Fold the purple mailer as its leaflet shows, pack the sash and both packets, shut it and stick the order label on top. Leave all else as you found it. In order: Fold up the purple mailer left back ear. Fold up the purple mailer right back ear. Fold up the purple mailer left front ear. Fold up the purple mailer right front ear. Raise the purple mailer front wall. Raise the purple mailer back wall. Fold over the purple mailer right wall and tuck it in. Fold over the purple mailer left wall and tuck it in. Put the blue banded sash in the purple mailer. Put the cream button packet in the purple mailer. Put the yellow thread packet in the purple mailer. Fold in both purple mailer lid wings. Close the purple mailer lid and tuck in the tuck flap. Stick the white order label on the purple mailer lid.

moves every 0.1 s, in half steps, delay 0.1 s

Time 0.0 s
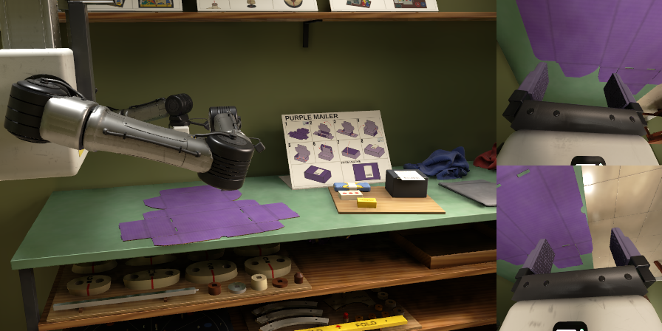C515 R484599569500600500521500402094e489561487 L443598652500600500521500402094e367571678

hold
B500500499
B501500495
B502500489
B503500484
B504500478
B505500473
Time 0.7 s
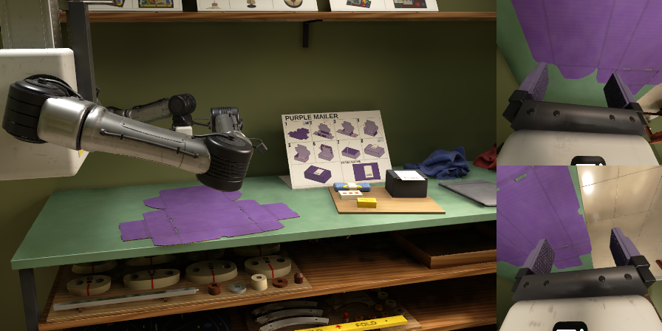C515 R486599566500600500518500402094e489561484 L446598651500600500518500402094e372571678

B507500468
B508501463
B509501458
B511501454
B512502449
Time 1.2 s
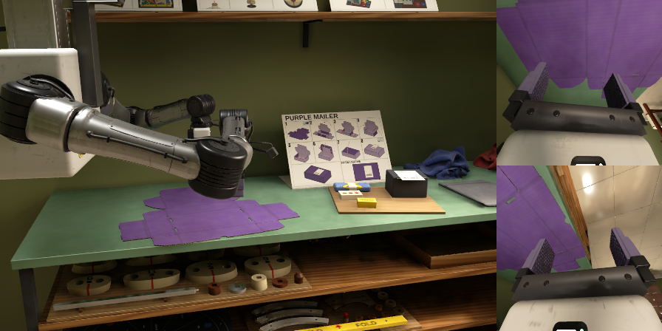C515 R493599553500600500506500400094e485561472 L464598642500600500506500400094e394571679

B513503444
B515503440
B517504437
B518506433
B519508429
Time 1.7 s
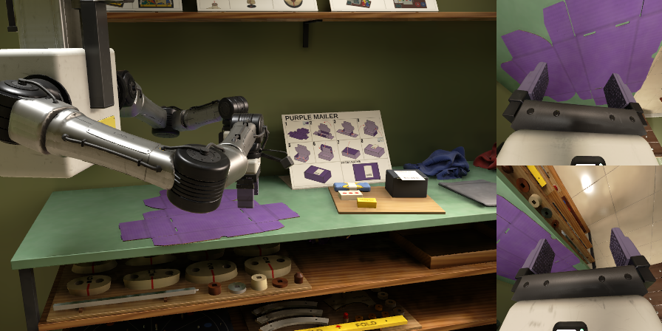C515 R503599528500600500483500402094e475561449 L496598622500600500483500402094e440571673

B521509426
B522511424
B522513421
B522515418
B523517416
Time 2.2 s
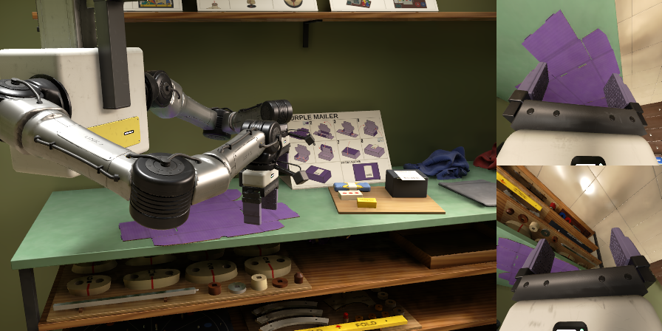C515 R508598503500600500459500409094e464561435 L525598595500600500459500409094e480571661

B523519415
B522521414
B521523412
B520525412
B518526412
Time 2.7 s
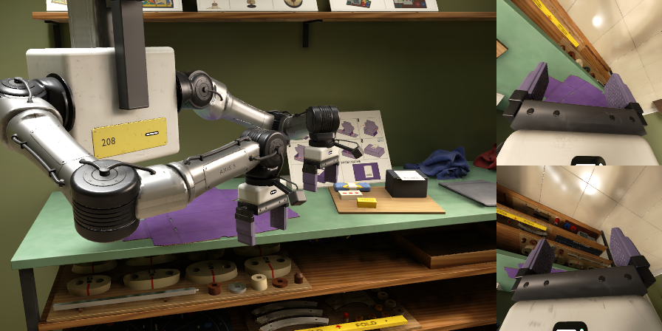C515 R508599475500600500432500427094e444561424 L552598557500600500432500427094e530571633

B516527412
B514527412
B512528413
B510528414
B508528415
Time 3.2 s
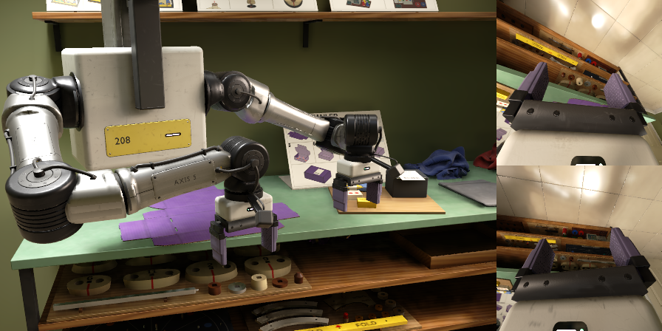C515 R496598451500600500411500455094e416561427 L567598512500600500411500455094e576571588

B506527417
B504526419
B503525421
B501523424
B499521428
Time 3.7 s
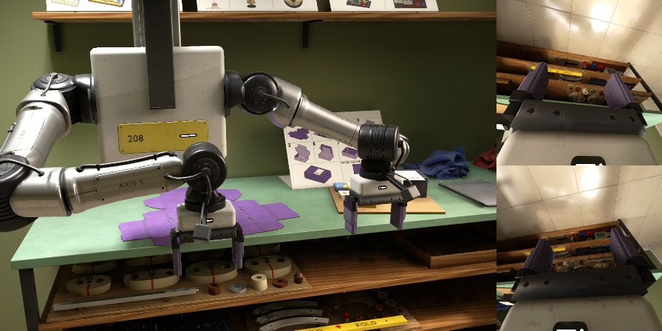C515 R481599441500600500402500481094e399561438 L566598481500600500402500481094e593571555

B498519431
B498518434
B497516437
B497514441
B497512445
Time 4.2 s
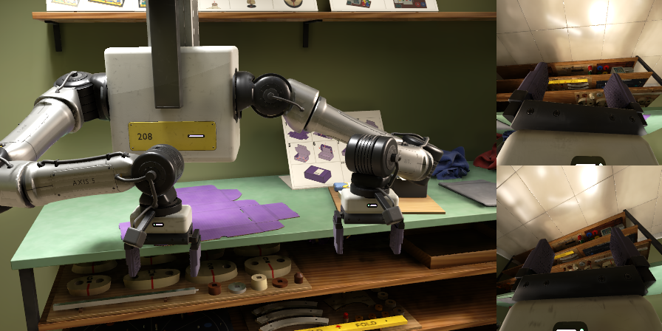C515 R461598438500600500400500509094e381561459 L554598453500600500400500509094e600571515

B496511450
B496509455
B497508459
B497506464
B497505469
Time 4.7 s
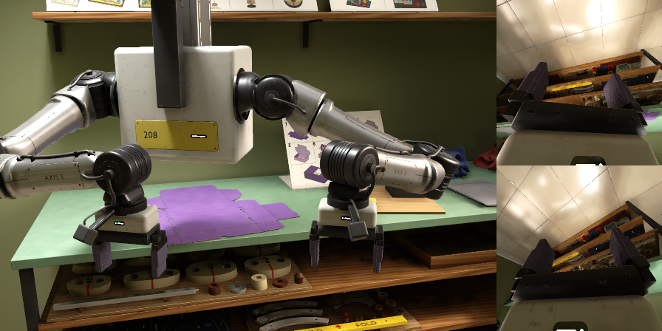C515 R447599441500600500403500526094e372561475 L541598440500600500403500526094e597571493

B498504474
B499503480
B499502485
B499502491
hold
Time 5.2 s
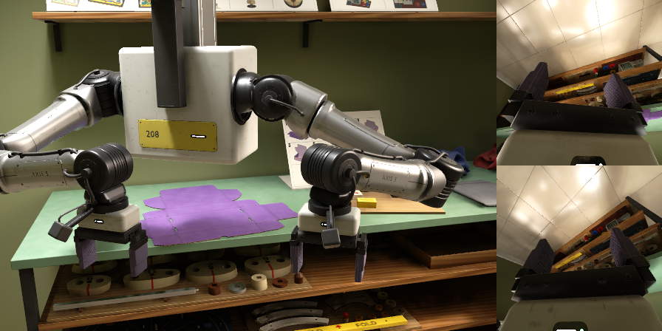C515 R440598443500600500406500533094e368561481 L533598434500600500406500533094e594571485

hold
hold
hold
hold
R500496500 L500496500
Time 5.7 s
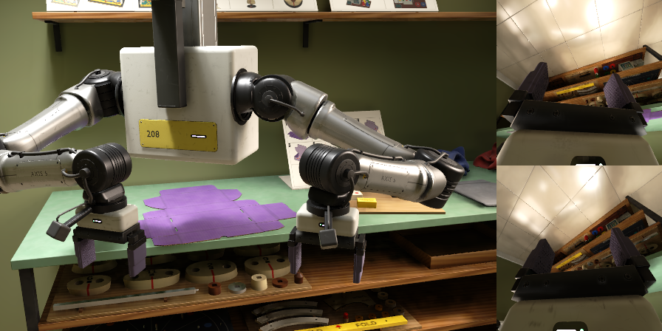C515 R440599443500600500406500534094e368561481 L533598434500600500406500534094e595571485

R500486500e500486500 L500486500e500486500
R500476500e500474500 L500476500e500474500
R500466500e500464500 L500466500e501464502
R500458500e500460500 L500458500e500460500
R500448500e500454500 L500448500e501454497
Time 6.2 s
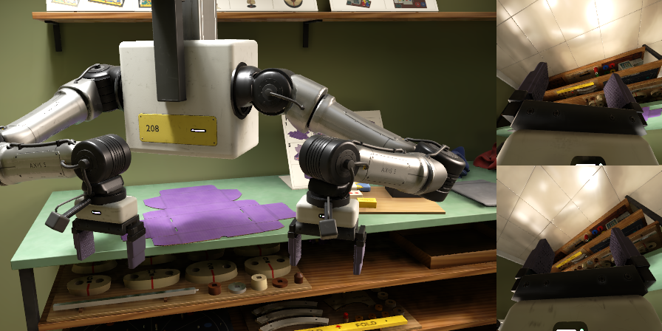C515 R440592443500600500406500534094e368554481 L533592434500600500406500534094e595564484

R500448500e501454497 L500448500e501454497
R500456500e500458500 L500456500e500458500
R500458500e500458500 L500458500e500458500
R500458500e500458500 L500458500e500458500
R500460500e500458500 L500460500e500458500
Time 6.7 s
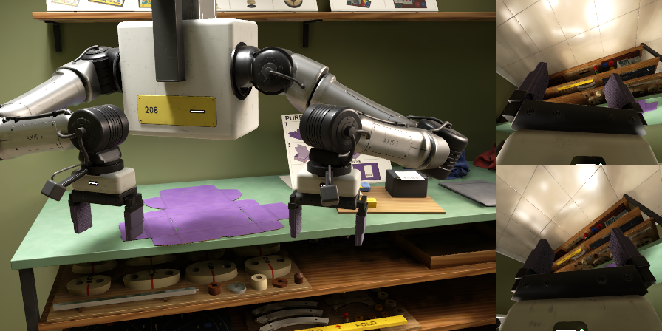C515 R440581443500600500406500534094e368545481 L533581434500600500406500534094e595555484

R500458500e500458500 L500458500e500458500
R500460500e500460500 L500460500e500460500
R500462500e500460500 L500462500e500462500
R500464500e500462500 L500464500e500462500
R500462500e500462500 L500462500e500462500
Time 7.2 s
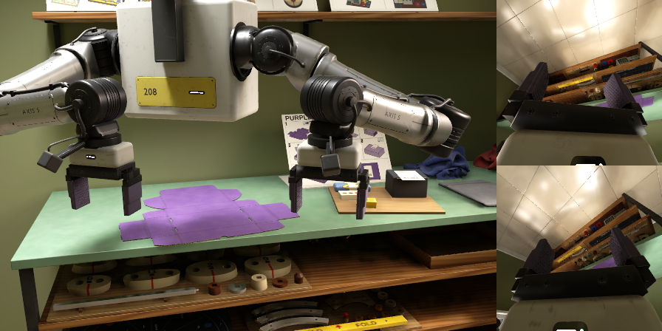C515 R440570443500600500406500534094e368534481 L533570434500600500406500534094e595544484

R500460500e500462500 L500460500e499460498
R500460500e500462500 L500460500e500462500
R500462500e500462500 L500462500e500462500
R500462500e500462500 L500462500e500462500
R500462500e500462500 L500462500e500462500
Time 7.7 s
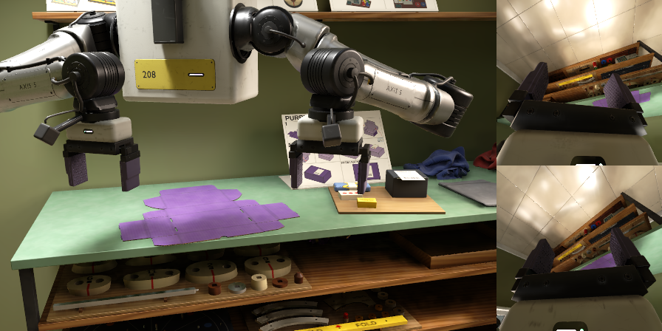C515 R440560443500600500406500534094e368523481 L533559434500600500406500534094e595534484

R500462500e500462500 L500462500e500462500
R500464500e500462500 L500464500e498462501
R500460500e500460500 L500460500e500460500
R500460500e500460500 L500460500e500460500
R500462500e500462500 L500464500e500462500
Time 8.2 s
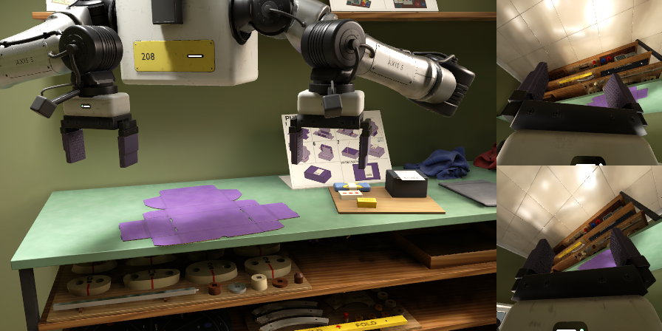C515 R440549443500600500406500534094e368513481 L533549434500600500406500534094e595523484

R500470500e501466502 L500470500e499464503
R500478500e501472502 L500478500e498470504
Re501484502 L500488500e499482503
hold
hold
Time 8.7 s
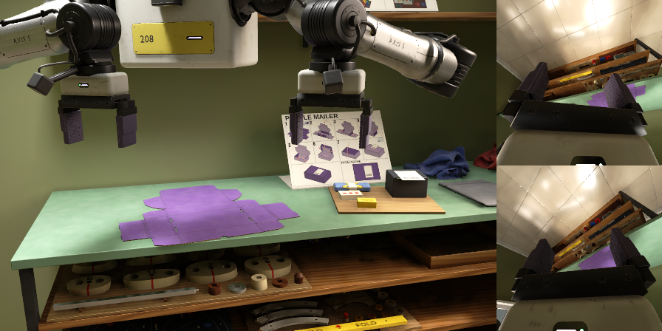C515 R440543443500600500406500534094e368505481 L533542434500600500406500534094e595515485

R500496500
hold
hold
L498504501
L495524503500494500500
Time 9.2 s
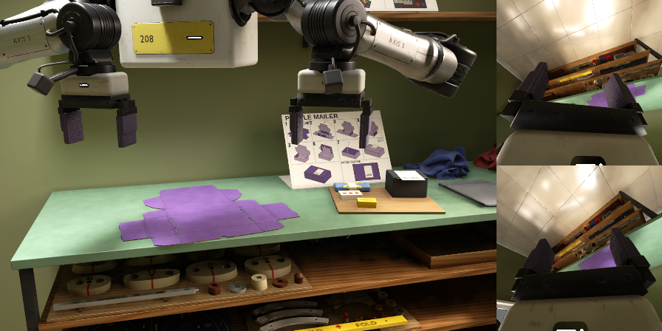C515 R440542443500600500406500534094e368505481 L533542434500600500406500534094e595515485

L488558510501488497500
L478594521502482496500e488536515
L469624534502478496500e485546521
L462646553500474496500e480556532
L456658576500474496500e477562541
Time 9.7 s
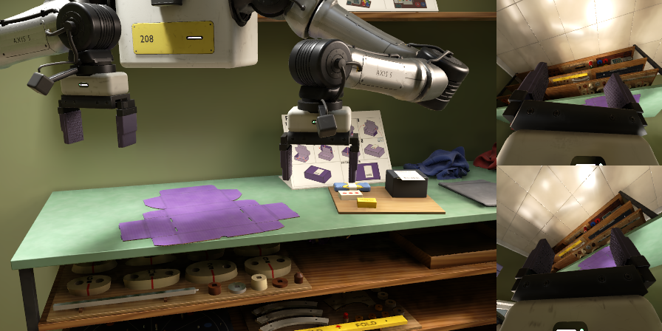C515 R440542443500600500406500534094e368505481 L528565439503600502402502519094e591526490

L450656596499478498500e475562549
L447644610497482499500e475558554
L447624617497486502500e477550553
L449598613499490506500e480542551
L457572599499492506500e483532544
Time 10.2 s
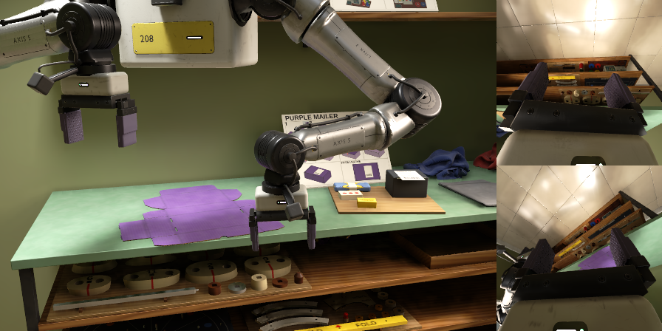C515 R440542443500600500406500534094e368505481 L516600463504600501400504503094e585539500

L467546574499494506500e487522532
L481524541e495510518
L494508516
hold
hold
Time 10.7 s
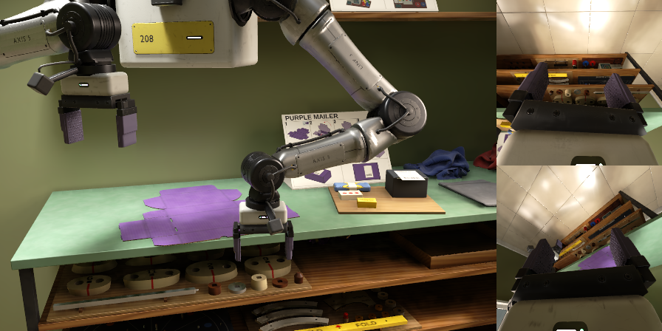C515 R440542443500600500406500534094e368505481 L508612480500600500400500498094e582544508

L501500497
R500502500
R501506497499498498500
R501510497498494494500e498522508
R499516498497492492500e498540515
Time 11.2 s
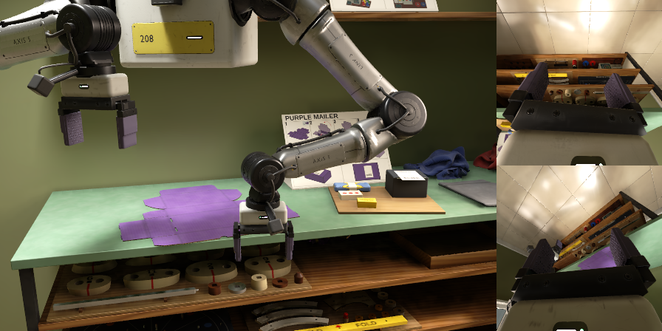C515 R440543443501600499405501532094e368505482 L508612480500600500400500498094e582544507

R498524497498490489500e498550523
R495530496495490489500e498556527
R491534497494488487500e498564534
R486542497494488487500e498572542
R479548497492488488500e501576549
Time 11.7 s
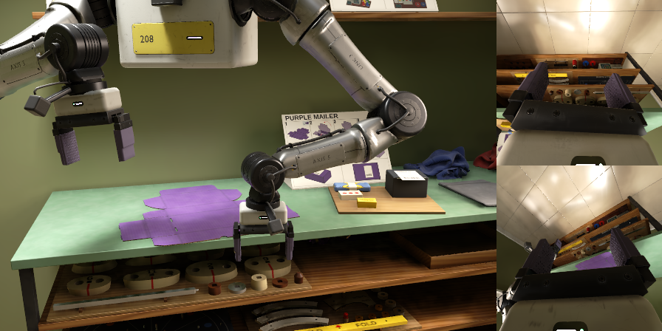C515 R439550442512599497403512523094e368519488 L508612480500600500400500498094e582544507

R472556501492490491500e502580558
R466562505492490491500e503580567
R456570509491490494500e505580575
R447576517493492497500e507576581
R441582526494494502500e507572586
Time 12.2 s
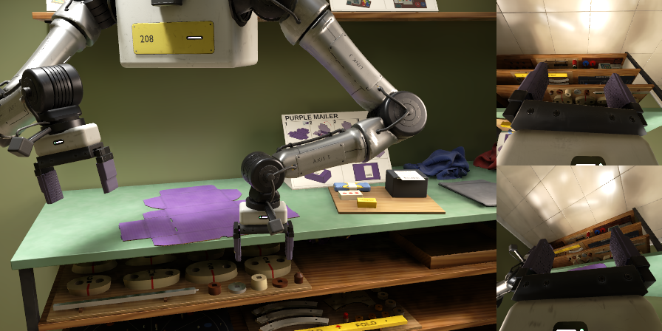C515 R428569443521597491403521511094e368544509 L508612479500600500400500498094e582544507

R433584533496494505500e509566592
R430586543497494507500e510560593
R426586552499494510500e511552595
R426584559502494511500e510544593
R427578564503494512500e512534590
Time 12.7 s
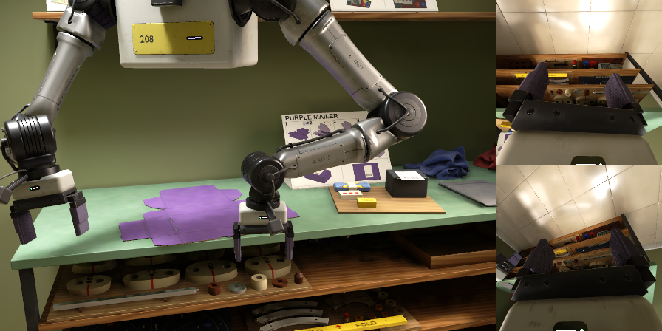C515 R409592455515598491401516505094e370559533 L508612480500600500400500498094e582544507

R429572567505494516500e512528585 L500500500
R436564567507494515500e511522576
R444556564508494512500e510516567
R451544557508494512500e506510558
R460534549506496510500e506508546
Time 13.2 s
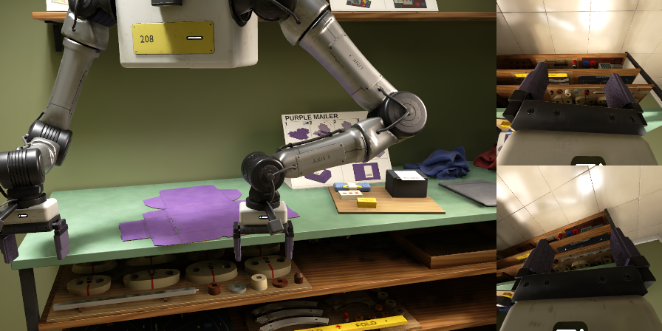C515 R394607471505600497400505501094e372564550 L508612480500600500400500498094e582544507

R470526538505496508500e505506534
R481516526e503502524
R491506513
hold
hold
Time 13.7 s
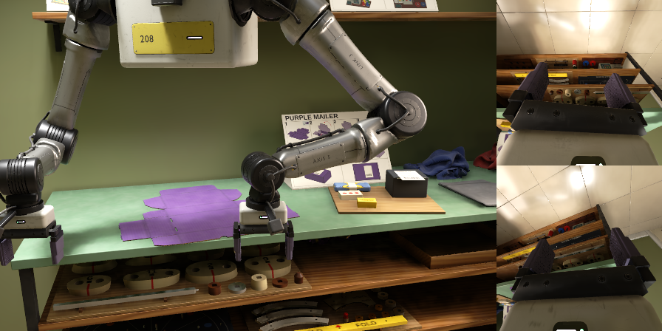C515 R388612478500600500400500498094e373565559 L508612480500600500400500498094e582544507

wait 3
B500500498
B500500494
B500500490
B500500486
B500500481
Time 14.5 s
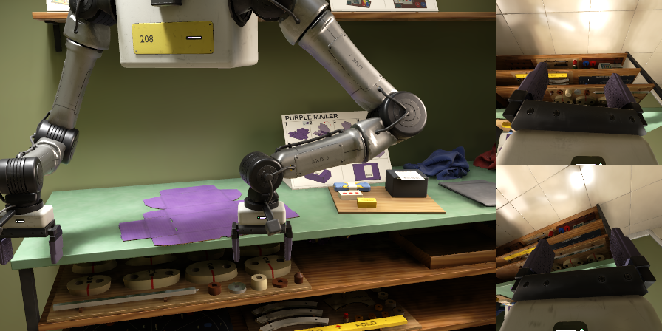C515 R386612479500600500400500500094e373565561 L507612479500600500400500500094e581544504

B500500477
B500500473
B500500469
B500500464
B500500461
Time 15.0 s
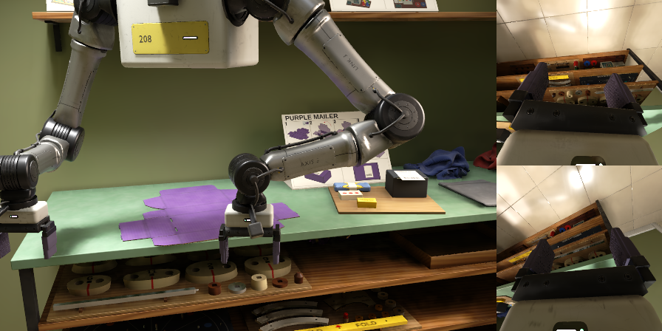C515 R380612486500600500400500509094e374565568 L500612476500600500400500509094e576544495

B500500457
B500500453
B500500450
B500500446
B500500443
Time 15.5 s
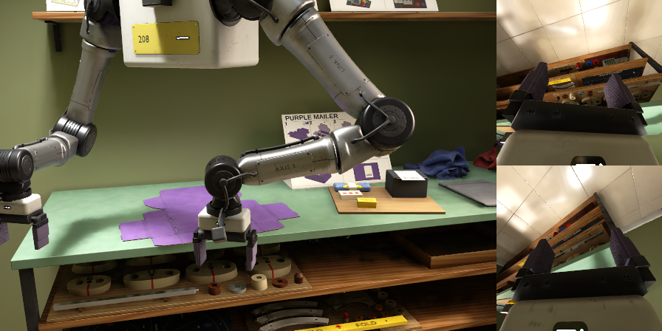C515 R371612501500600500403500525094e378565583 L487612471500600500403500525094e566544478

B500500439
B500500437
B500500433
B500500431
R500502500 B500500428
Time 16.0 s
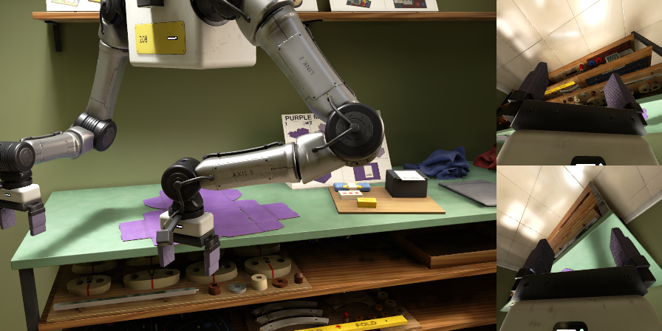C515 R362612524500600499411500546094e388565602 L468612468500600500411500546094e546544457

B500500425
B500500423
B500500421
B500500419
R500500500 B500500418
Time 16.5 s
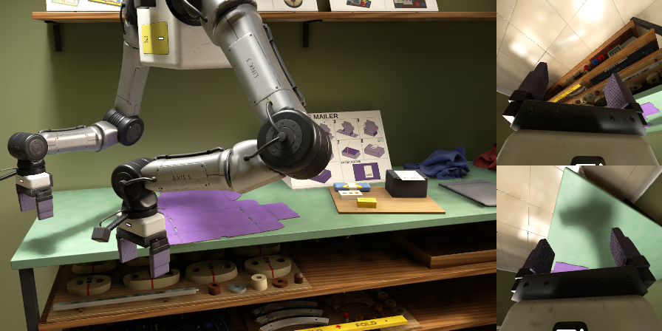C515 R358612554500600499428500569094e405565622 L445612471500600500428500569094e517544439

B500500416
B500500415
B500500413
B500500412
B500500411
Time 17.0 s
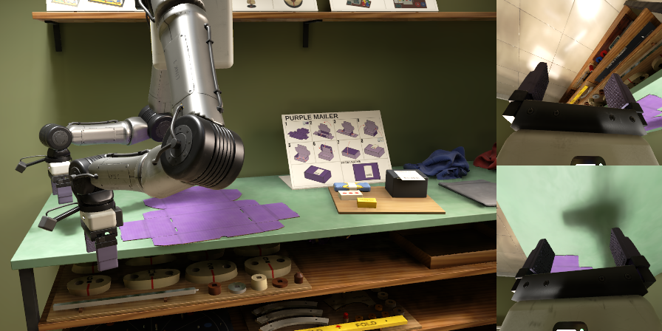C515 R365612591500600499456501590094e435565640 L419612483500600500455501590094e471544428

B500500411
B500500410
B500500411
B500500411
B500500411
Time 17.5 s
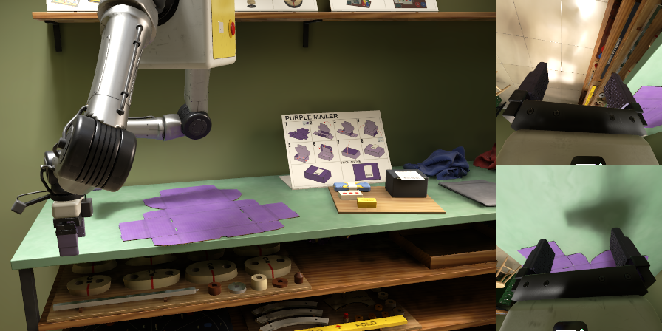C515 R381612619500600499484501599094e459565645 L400612500500600500484501599094e438544431

R500500500502500499500 B500500411
B500500412
B500500412
B500500413
B500500415
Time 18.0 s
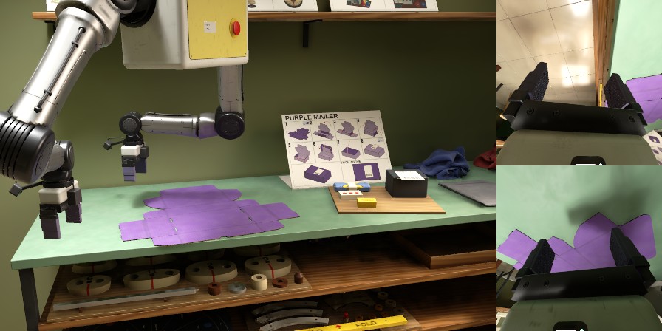C515 R407612642500600500517500599094e489565642 L387612524500600499517501599094e401544446

B500500417
B500500419
B500500420
B500500422
B500500424
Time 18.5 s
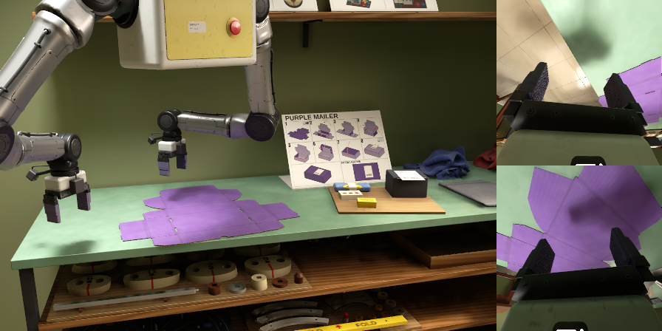C515 R437612656500600500546500589094e515565631 L382612549500600499546501589094e372544471

B500500428
B500500430
B500500432
B500500435
B500500438
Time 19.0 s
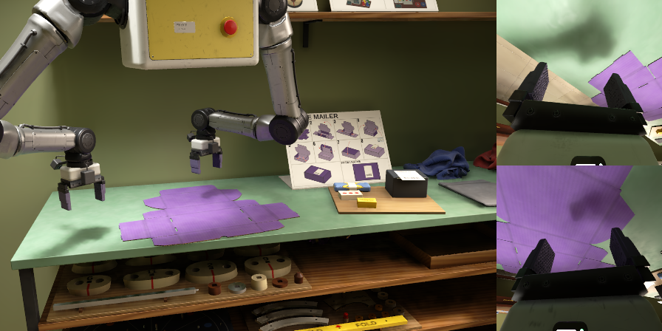C515 R466612660500600500568500573094e534565615 L384612571500600500568500573094e353544499

B500500442
B500500445
B500500449
B500500452
B500500456
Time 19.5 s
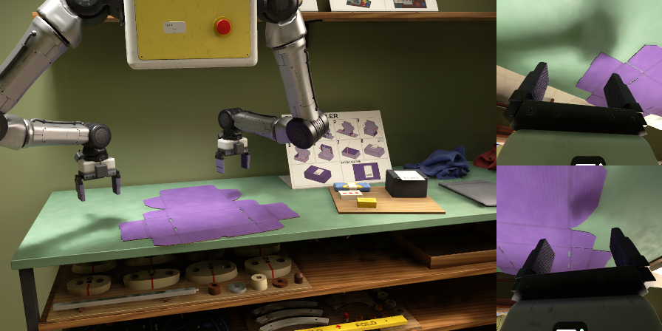C515 R489612657500600500582500557094e546565599 L390612588500600500582500557094e345544524

B500500459
B500500463
B500500467
B500500472
B500500476
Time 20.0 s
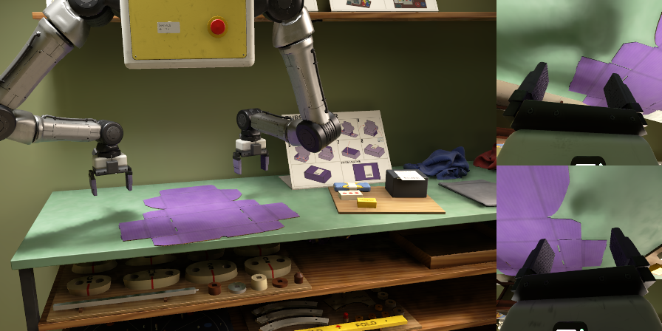C515 R504612653500600500589500545094e552565586 L396612599500600500589500545094e342544542

B500500480
B500500484
B500500488
B500500492
hold
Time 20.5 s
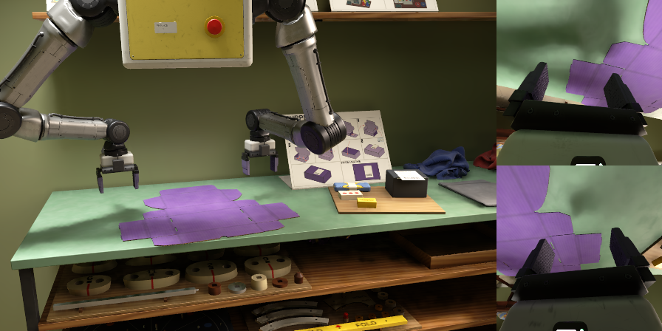C515 R511612650500600500592500538094e554565580 L400612604500600500592500538094e342544551

hold
hold
R525524491500506500466 L514526515500506500466
R547550484500512500500 L527554528500512500500
R544568486500510500500 L528568522502510499500
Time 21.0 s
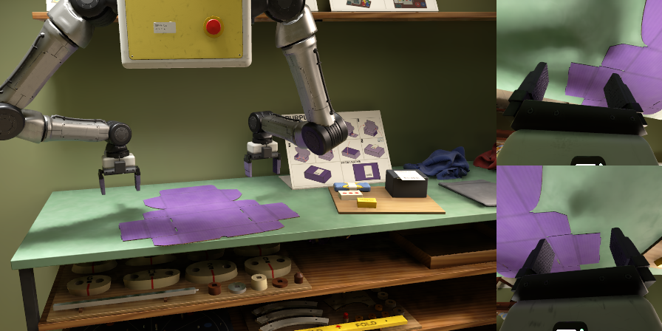C515 R514615648500600500594500535094e555564579 L401615606499600500594501535094e343545552

R520566494 L513564509
R502544499 L497538502500502500500
L497512502
hold
hold
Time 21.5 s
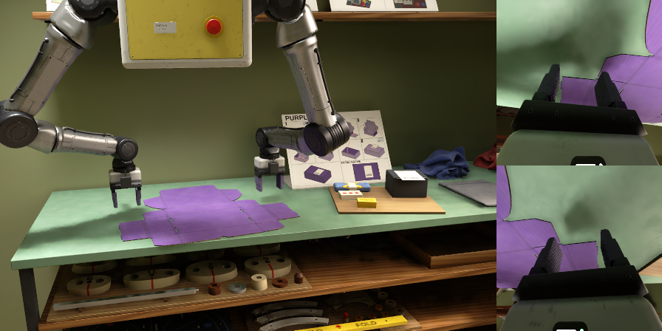C515 R519626647500600500595500532060e556565576 L404626608500600500595500531060e349551555

hold
L499500498
hold
hold
hold
R496532500 L503532501500498500500
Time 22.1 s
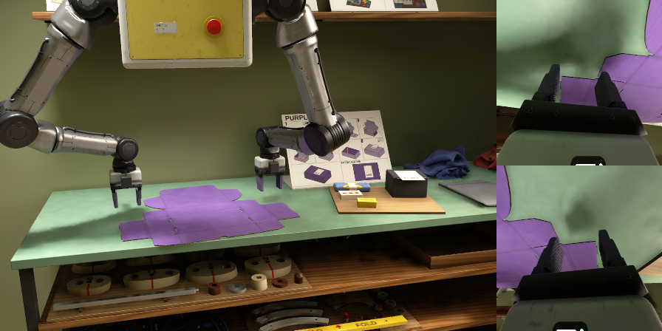C515 R519626647500600500595500532060e556565576 L404626608500600500595500532060e349551555

R491560501 L504560500
R492556498 L506556498
R494532499 L503532501
R497518499 L501518502
R498514501 L500514500
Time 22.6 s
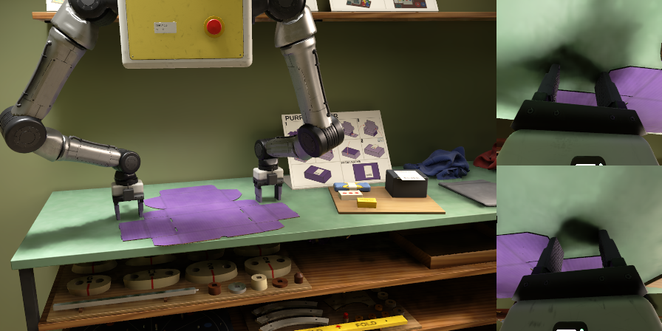C515 R518637647500600500595500532060e552566577 L405637608500600500595500532060e354555555

hold
hold
R496506498 L508504502
R493502497 L517500504
R493502497 L519492504
L511484502
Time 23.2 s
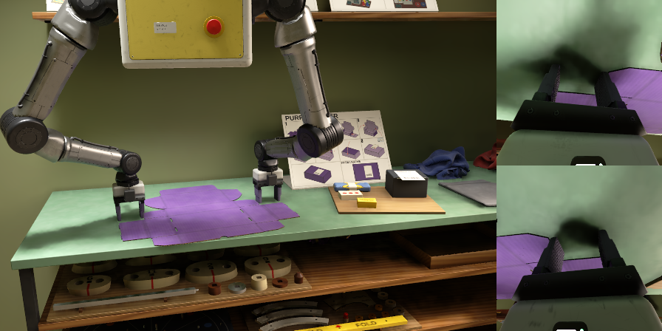C515 R517637647500600500595500532060e551566577 L406637609500600500595500532060e356556555

L510476505
L512472504
L518466505
L524460508
L539454513e507504515
